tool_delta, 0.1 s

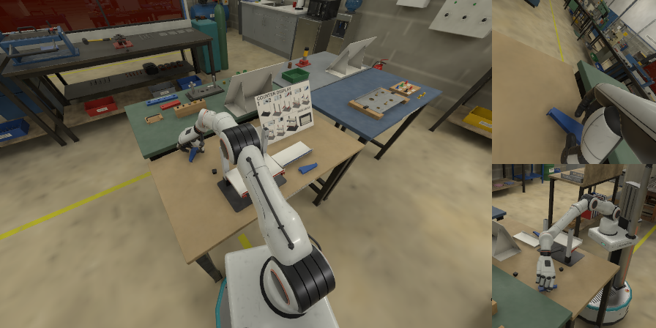R -318 744 732, 1 99 15, -100 -1 8, 24, tips 24 35 154, 24 99 156, 9 62 105, -14 57 94, -30 55 85. Base. Head -11 49. Camera 756, 0 76 65, 100 0 0

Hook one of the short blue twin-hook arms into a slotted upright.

R501500503500500500501t500500500i500500500m500500500r500500500l500501500 B500500500
